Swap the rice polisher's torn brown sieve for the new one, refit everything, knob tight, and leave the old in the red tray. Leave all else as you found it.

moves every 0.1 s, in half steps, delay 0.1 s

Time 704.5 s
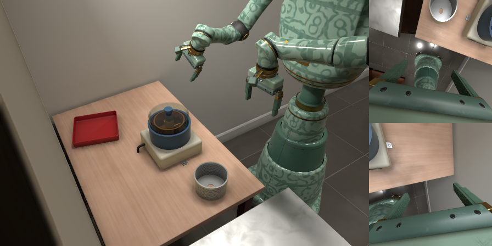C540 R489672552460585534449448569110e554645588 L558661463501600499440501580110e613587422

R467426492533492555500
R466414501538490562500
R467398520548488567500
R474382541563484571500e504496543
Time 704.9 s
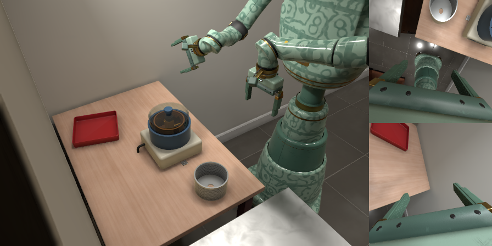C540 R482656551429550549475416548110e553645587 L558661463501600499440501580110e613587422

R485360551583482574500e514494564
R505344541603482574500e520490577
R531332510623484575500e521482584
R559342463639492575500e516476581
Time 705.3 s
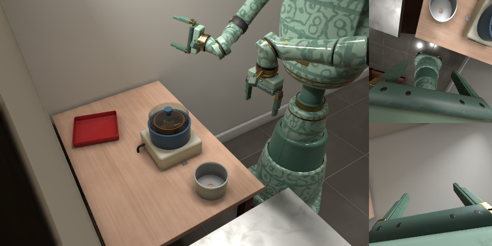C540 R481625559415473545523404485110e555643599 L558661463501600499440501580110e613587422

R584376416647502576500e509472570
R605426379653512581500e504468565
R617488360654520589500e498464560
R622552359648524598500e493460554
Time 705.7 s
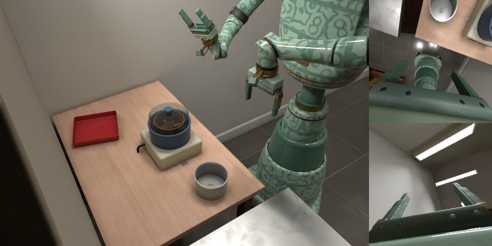C540 R500603540450416480554488417110e557638614 L558661463501600499440501580110e613588422

R610604373633522606500e483460540
R595626390610514613500
R579626406584502616500
R561616421563490617500
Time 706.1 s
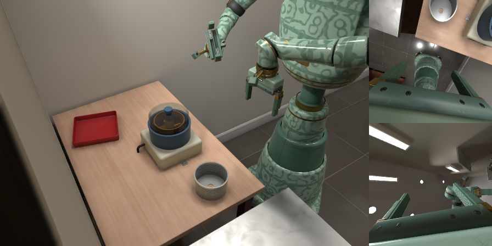C540 R523624514501445416509584446110e554631622 L558661463501600499440501580110e613588422

R540612445552482614500e424458468
R522608469546474613500e424448468
R517590494537466600500e431444473
R522568513533456585500e440442478
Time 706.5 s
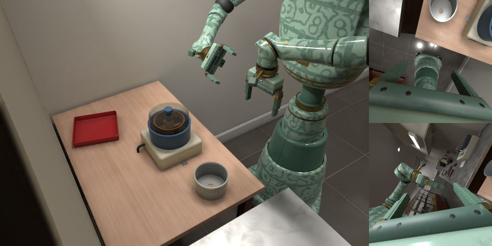C540 R531645503536489408451582471110e540623615 L558661463501600499440501580110e613587422

R530552532533450569500
R526542548537450555500
R512540560540454550500
R491538567540460548500
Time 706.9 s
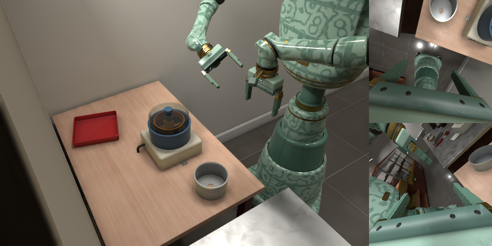C540 R536658511560540431423553464110e529612612 L558661463501600499440501580110e613587422

R474536571540466548500
R460530573538474547500e480448501
R450524572536480545500e483450504
R442516569535484543500e487456504
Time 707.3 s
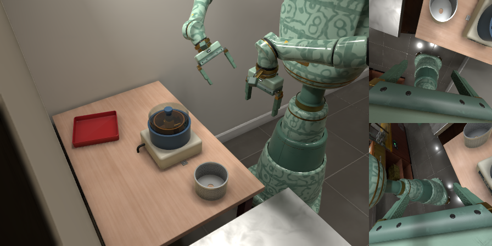C540 R530666526552575460416536459110e524601612 L558661463501600499440501580110e613587422

R437510564533488541500e491462505
R436502560529492538500e494466503
R438496554526494536500e497468508
R443492549522496533500e499474508
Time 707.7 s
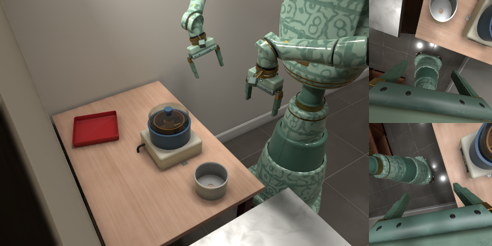C540 R517668539529594482411520458110e522593613 L558661463501600499440501580110e613587422

R448490544520500531500e499478506
R453490536517500526500e499478506
R460488529513500522500
R469488524510500517500
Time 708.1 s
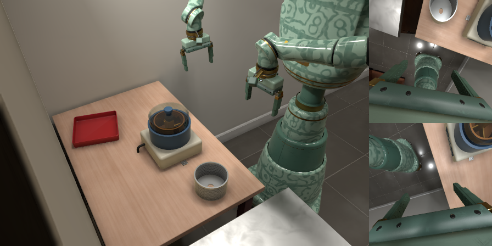C540 R506666548509599495409506459110e522587615 L558661463501600499440501580110e613587422

R479492519508500513500
R484494512505500509500
R491496505503500504500
R498498502
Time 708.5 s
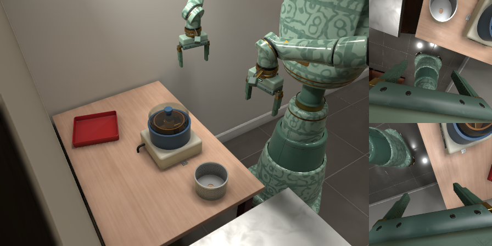C540 R501665551500600500409500459110e523586616 L558661463501600499440501580110e613587422

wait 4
R500498500
hold
hold
Re500502502 Le498504498
hold
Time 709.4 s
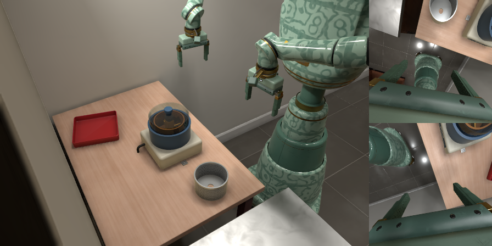C540 R501665551500600500409500459110e522586616 L558661463501600499440501580110e613587422

Re501512506 L500498500e499506496
R500496500e501514506 Le499506496
Re501518506 Le499508494
Re501518506 L502496500e499506494
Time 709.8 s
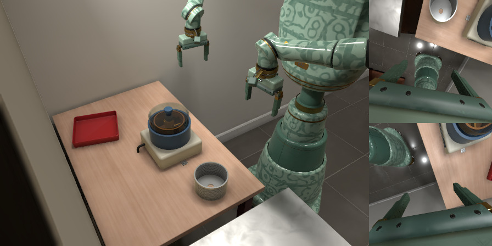C540 R501665551500600500409500459110e522588617 L558661463501600499440501580110e613589421

Re501520506 Le499510494
Re501522506 Le499510494
Re501524506 Le497510494
R500498500e501526506 Le497512494
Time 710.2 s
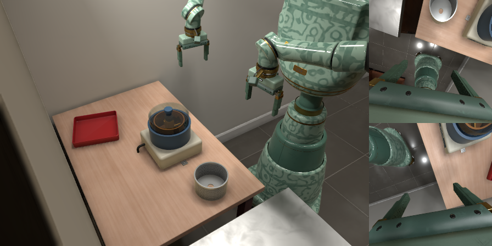C540 R501664551500600500409500459110e523592618 L558661463501600499440501580110e613591420

Re501528506 Le497512494
Re499528506 Le497512494
R502498500e499532506 Le497514494
Re499534504 Le497514494
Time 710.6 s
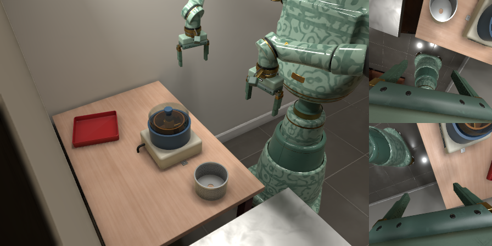C540 R501664551500600500409500459110e523598619 L558661463501600499440501580110e612593418

Re499534504 Le497514494
Re498534502 Le497514494
Re498536502 Le497514494
R500498498e498536502 Le497514494
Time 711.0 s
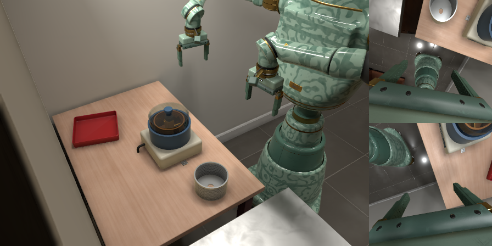C540 R501664551500600500409500460110e523605620 L558661463501600499440501580110e612597417

Re496536499 Le497514496
Re496532499 L502500500e497512496
Re496532499 Le497512496
Re496536499 Le497514496
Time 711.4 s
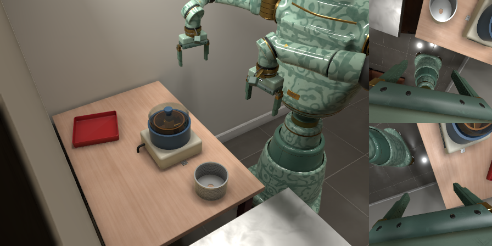C540 R501664551500600500409500460110e522612620 L558661463501600500440501580110e611599416

Re494534497 Le496514497
Re494528497 Le496512497
Re494526497 L502500500e496510497
Re494528497 Le498512498
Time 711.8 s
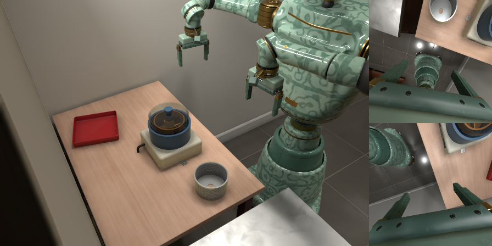C540 R501664551500600500409500459110e521619620 L558661463501600500440501580110e611602415

Re494528497 Le498514500
R500500500e494528497 L502500500e498512500
Re493530495 Le496512499
Re493530495 Le498512500
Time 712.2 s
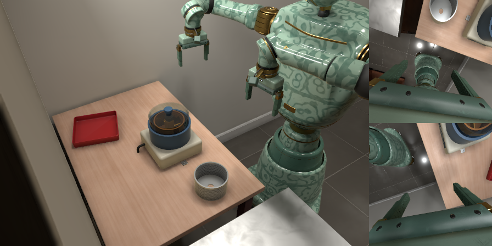C540 R501664551500600500409500460110e520625619 L558661463501600500440501580110e610605414

Re491530493 L500500500e496514499
Re491530493 Le496514499
Re493524495 L500500500e498510500
R502500500e495518495 Le498508500
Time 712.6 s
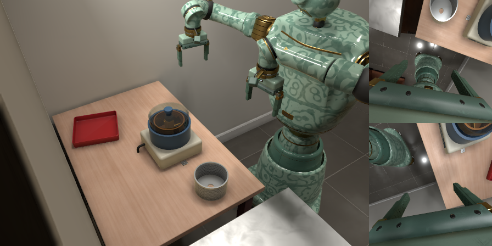C540 R501664551500600500409500460110e518632618 L558661463501600500440501580110e610607414

R502502500e497514496 Le498508500
Re496510497 L502502500
hold
hold
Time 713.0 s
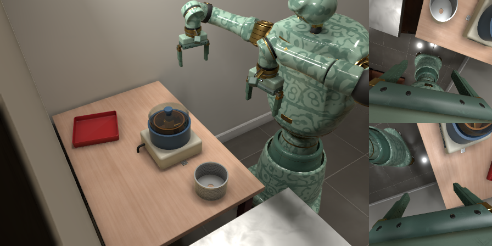C540 R501665551500600500409500460110e517635617 L558661463500600500440501580110e610609414

hold
hold
hold
hold
B503499499
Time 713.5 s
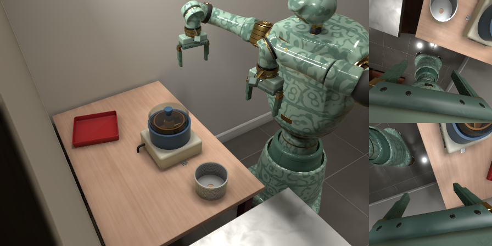C540 R501665551500600500409500460110e517635617 L558661463501600500440501580110e610609414

B506498498
B509497497
B512495496
R500500500 B516494495
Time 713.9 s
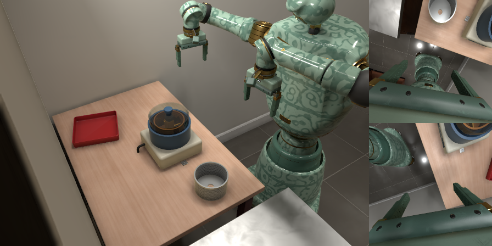C540 R499665551500600500408500460110e515635617 L555661463501600500440501580110e607609413

B519494495
B521493494
B522492493
B524491492
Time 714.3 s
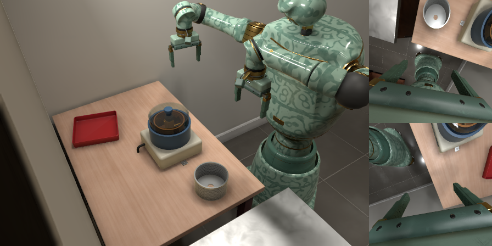C540 R491665551500600500408500461110e508635616 L546661462501600500441501581110e597609411

B526490492
B527490492
B527491492
B526491491
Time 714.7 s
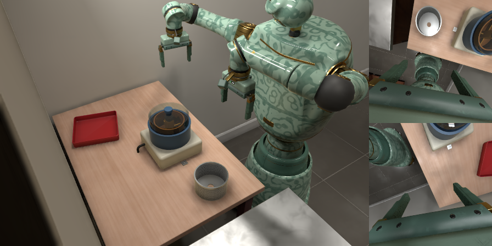C540 R481665551500600500407500464110e499635616 L533661461501600500443501582110e583609409

B525491492
B525491492
B523491493
B521492493
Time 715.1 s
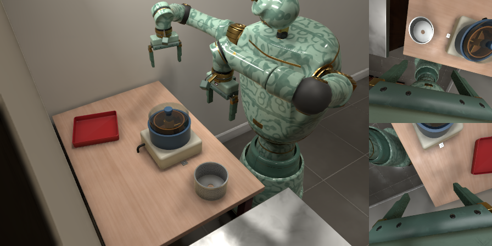C540 R470665551500600500406500466110e490635616 L521661460501600500445501584110e569609407

B519493494
B516495495
B513495496
B510496497
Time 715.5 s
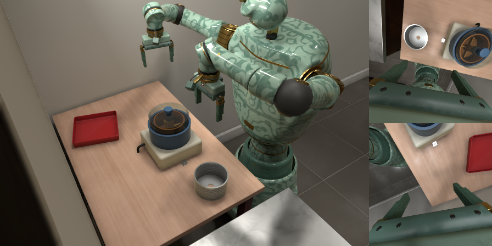C540 R463665552500600500405500468110e483635616 L512661459501600500447501585110e558609405

B507498498
hold
hold
hold
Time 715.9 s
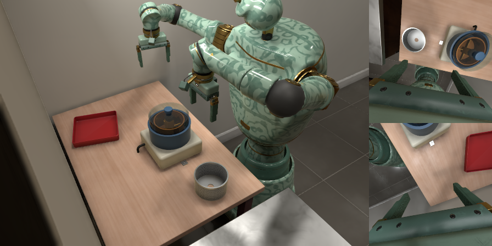C540 R459665552500600500405500468110e481635616 L507661459501600500447501585110e555609405

hold
hold
hold
hold
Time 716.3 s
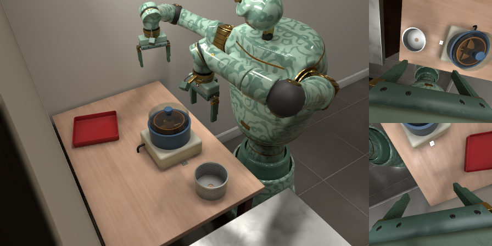C540 R459665552500600500405500468110e481635616 L507661459501600500447501585110e555609405

hold
E504495
E516476
E532453
E541440
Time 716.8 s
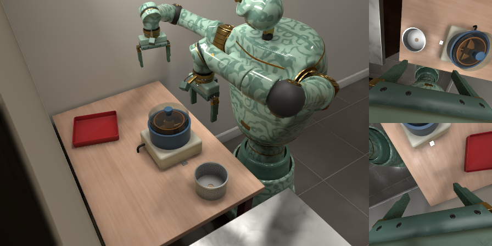C540 R459665552500600500405500468110e481635616 L507661459501600500447501585110e555609405

E536449
hold
hold
hold
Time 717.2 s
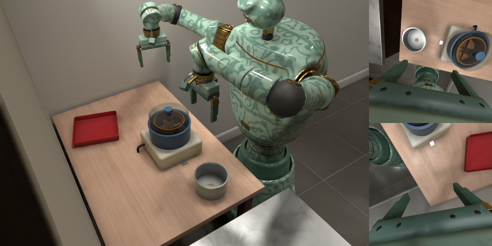C540 R459665552500600500405500468110e481635616 L507661459501600500447501585110e555609405

hold
hold
hold
L500500502500500500460
L492502508500504500460
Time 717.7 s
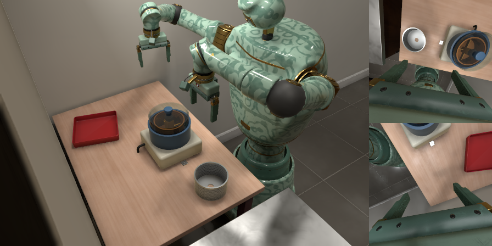C540 R459665552500600500405500468110e481635616 L507661459501600500447501585110e555609405

L482506518500510502460
L464514535502520502483
L448520550502528500500
L438524560500534500500
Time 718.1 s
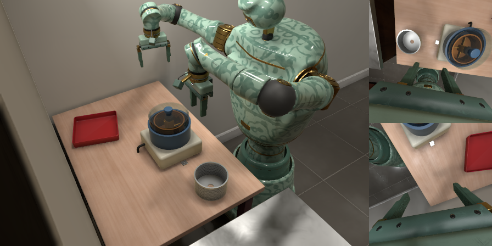C540 R459665552500600500405500468110e481635616 L503663463500600500454500589056e550611408

L433526565500538502500
L432526567500538502500e436544570
L433526563500536502500e441546573
L435524562500536502500
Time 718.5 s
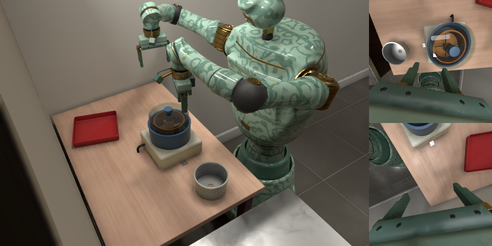C540 R459665552500600500405500468110e481635616 L488669478501600500482500598056e536618421

L440522557502532502500
L456516542502524502500
L472510527500516502500
L487504512500508502500
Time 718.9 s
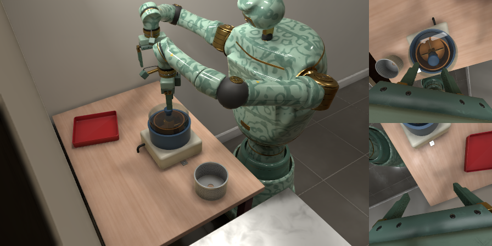C540 R459665552500600500405500468110e481635616 L477673488501600500502500600056e527626436

hold
hold
hold
hold
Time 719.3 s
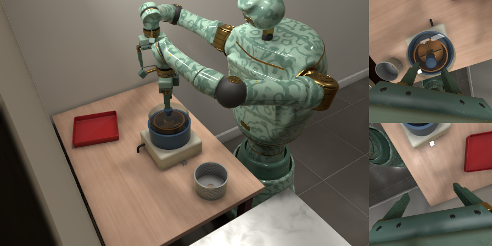C540 R459665552500600500405500468110e481635616 L476674489500600500505500600056e526627438

L500510502
L498524502
L498538502
L498548502
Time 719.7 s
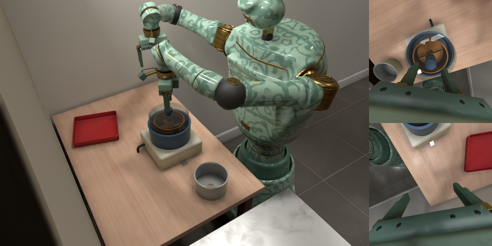C540 R459665552500600500405500468110e481635616 L475677489500600500504500600056e526628438

L500544502
L502530500
L502514500
hold
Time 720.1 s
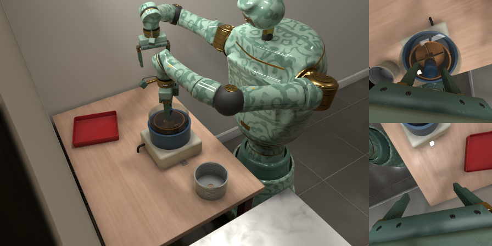C540 R459665552500600500405500468110e481635616 L475685489500600500505500600056e525634438

L500500500
L500500500500500500460
L502500500500500500460
L502498500500500500460
L502498500500500500467
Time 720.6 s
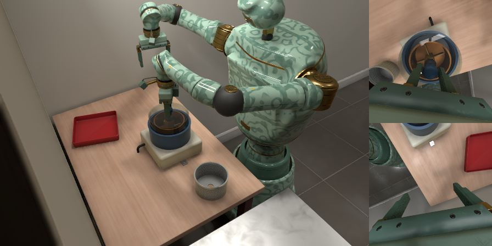C540 R459665552500600500405500468110e481635616 L475686489500600500505500600033e525634438

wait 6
L502496498
hold
hold
hold
L500486500
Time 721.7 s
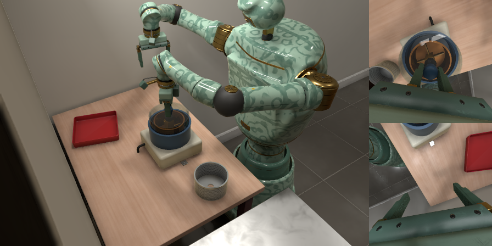C540 R459665552500600500405500468110e481635616 L475686489500600500505500600033e525634437

R502500498500500500460 L500470500
R504502491500500500460 L502448498
R507506477500502500460 L502432492
R514510454500504500479 L499440467
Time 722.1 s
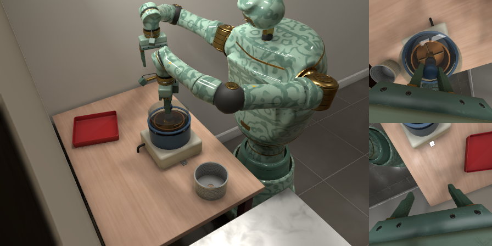C540 R459665551500600500405500468071e480635615 L475680489500600500505500600033e526630438

R519516432500506500500 L497460438
R521524414500508500500 L495480409e521502443
R525526405498508500500 L494492394
R525526403498508500500 L493500390
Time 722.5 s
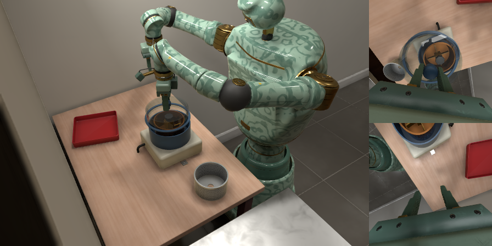C540 R462669538500600501404500472050e473634606 L474671477500600500505500600033e529626431

R525526403500510500500 L493506390
R525526403500510500500 L495520392
R526526401498508502500 L496536397
R526526401498508502500 L496552407
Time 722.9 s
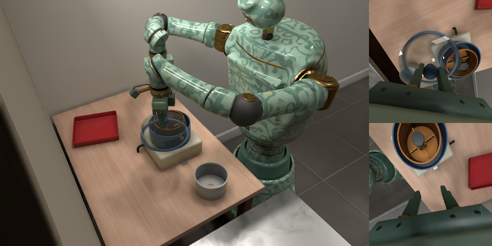C540 R468675517500600501402501479050e463636587 L473673454500600500505500600033e535630418

R525526403498510500500 L494564415
R524524411500508500500 L495574419
R519520424500506502500 L496578423
R514514446498506502500 L497582430
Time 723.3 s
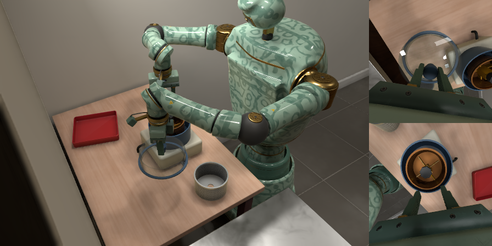C540 R472680499500600501401501485050e459639567 L472685437501600500505499600033e539640410

R509508467 L497584440500500502500
R505504487 L496586452
L498584465
R500498500500500500500 L500566482
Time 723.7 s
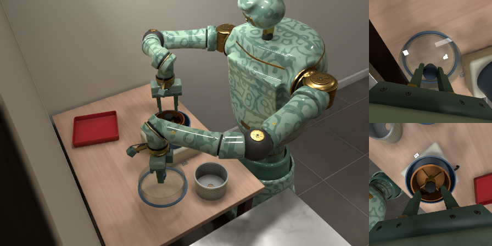C540 R475683489500600500401500488050e459641558 L471705421501600501505499600033e542652408

L499550496
R502498500 L500532502
L499522504
L502512502
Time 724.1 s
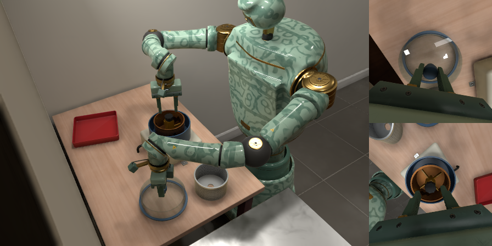C540 R475682489500600500401500488050e459641558 L471718418500600500505500600033e542659409

hold
hold
hold
R502508502 L500500500500500500523
